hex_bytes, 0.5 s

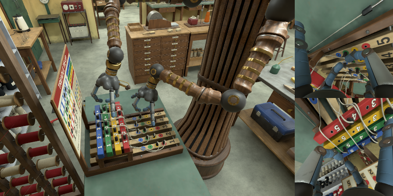R -252 633 742, -33 93 -18, -81 -37 -45, 15, tips 0 -17 163, 144 0 160, 0 18 162, -147 0 157. L -41 751 790, -33 93 -18, 81 37 45, 15, tips 0 18 163, 142 0 161, 0 -17 163, -140 0 163. Base. Camera 853, 0 63 77, 100 1 0

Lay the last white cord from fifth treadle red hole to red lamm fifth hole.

3D67616A691C7838A8EDF8008008008008008007FF7E1804800800800BEEA555E270588088CED18007F48008008008008008008007E28007DF7FA8017FF
